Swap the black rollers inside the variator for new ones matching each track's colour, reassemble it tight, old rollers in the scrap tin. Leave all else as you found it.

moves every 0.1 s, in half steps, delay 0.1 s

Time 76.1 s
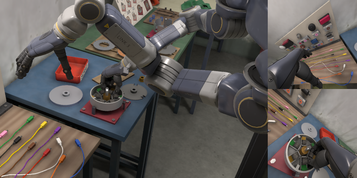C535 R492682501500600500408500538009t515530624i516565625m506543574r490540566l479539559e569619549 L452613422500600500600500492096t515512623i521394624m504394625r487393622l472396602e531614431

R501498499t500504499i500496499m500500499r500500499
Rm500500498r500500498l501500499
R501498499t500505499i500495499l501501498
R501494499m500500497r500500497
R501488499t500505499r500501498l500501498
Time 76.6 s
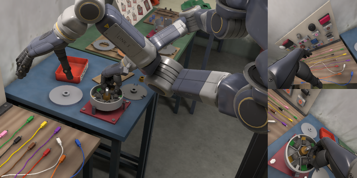C535 R492681501500600500408500539005t516532623i516562625m506543571r490540563l479540557e569619549 L452613422500600500600500492096t515512623i521394624m504394625r487393622l472396602e531614431

R501484499t500506499i501494499m500500498r500501498l500500498
R503484497t500508498i501493498m500500498r500501498l500500498
Rt500509498i501491498m500500497r500501498l500500498
Rt501510497i501490497r500501498l500501498
Rt502511497i502489496m500501498r500501498
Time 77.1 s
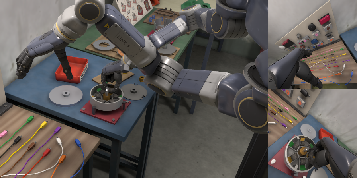C535 R492678501500600500408500538004t515533624i515561625m507544567r490542560l479540554e569618549 L452613422500600500600500492096t515512623i521394624m504394625r487393622l472396602e531614431

Rt502513496i502487495m500501498r500501498l500501498
R501494499t501514496i502486496m500501498r500501498
R501486499
R501474499
R503464497i502486495m500500498r499500499l500500499e490478505
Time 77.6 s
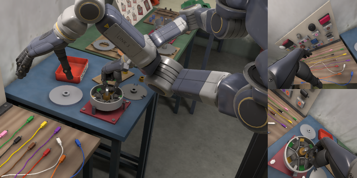C535 R492677501500600500408500539004t515534624i515561625m507545564r490543557l478541552e569617549 L452613422500600500600500492096t515512623i521394624m504394625r487393622l472396602e531614431

R490456513t502512496i502488495
R470454546500498500500t502510497i502490496
R450468576500492500500t501510497r500500499
R439492596500488500500t501513496i502488496e514468511
R432510607500486500500t501514496i502486496e500474506
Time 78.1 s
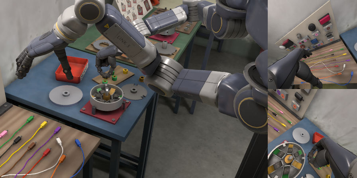C535 R483667513500600500406500535004t515533624i516561625m507545563r490543556l478541551e570609552 L452613422500600500600500492096t515512623i521394624m504394625r487393622l472396602e531614431

R428516611500486500500i502486495e487480502
R427516610500484503500e477488498
R428516608500484503500i502486495
R432518607501486501500t501513496i502488496
R436518599501486501500
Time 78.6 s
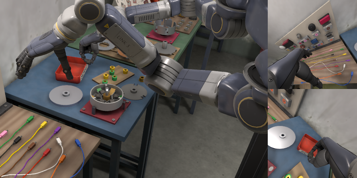C535 R463672544501600500402501521004t515533624i516561625m507545562r490543556l478541551e566604553 L452613422500600500600500492096t515512623i521394624m504394625r487393622l472396602e531614431

R442524591501488501500t501512496
R450542576501492501500
R463558556i502489496
R484560526
R500550503t502513496i502487496
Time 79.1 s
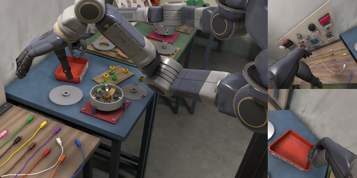C535 R449682565500600500401500514004t515534624i516561625m507545562r490543556l478541551e550613544 L452613422500600500600500492096t515512623i521394624m504394625r487393622l472396602e531614431

R506536494500498500500t502514495
R504524496i502486495
R504516496i502486495
R503508497t501509497i502491497
R501504496t500502500i500498500
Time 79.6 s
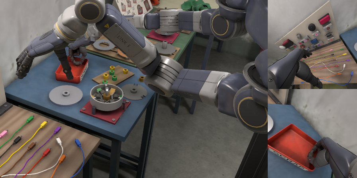C535 R449690565500600499401500513004t516534624i516561625m507545562r490543556l478541551e547618540 L452613422500600500600500492096t515512623i521394624m504394625r487393622l472396602e531614431

Rt500499500i500501500
Rt500498500i499503500
Rt500497500i500504500
Rt500494500i500505500m500500501r500500501l500500501
Rt500493500i500505500m500499505r500500503l501499504
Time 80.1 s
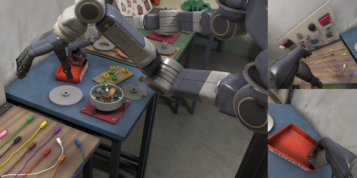C535 R449691565500600499401500513009t515531624i515565625m507545563r490543556l478541551e546619539 L452613422500600500600500492096t515512623i521394624m504394625r487393622l472396602e531614431

Rm500499506r500499503l500499503
Rm500500506r500498506l501498505
Ri500501500m499500506r500499504l500500503
R503494497m500500502r500500504l500500503
Rm500500502r500500502l500500502
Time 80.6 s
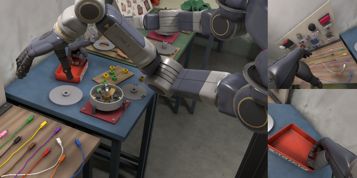C535 R449691565500600499401500513017t515524624i515570625m506544571r490541562l478540557e546619539 L452613422500600500600500492096t515512623i521394624m504394625r487393622l472396602e531614431

Rm500500502r500500502
Rr500500502l501500501
Rm500500502r500500502l501500501
R503492497r500499501e496488502
R503482497m500500501r500499501e502486504
R504468498e505484510
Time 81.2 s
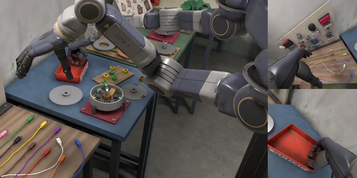C535 R449690565500600500401500513017t515524624i515570625m507544574r490541566l479540559e547617540 L452613422500600500600500492096t515512623i521394624m504394625r487393622l472396602e531614431

R506456497
R522446494501504501500
R549442489501512501500
R580458485500522500500
R603478479499532499500
